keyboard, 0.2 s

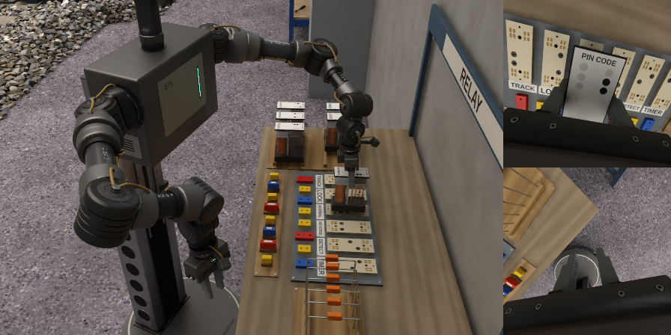R -120 989 829, 11 99 -10, -63 0 -78, 30. L 317 1091 1394, 10 100 -1, -9 0 -100, 56. Base. Camera 1255, -2 60 80, 100 3 0

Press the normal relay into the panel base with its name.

L> f14 s1 x11
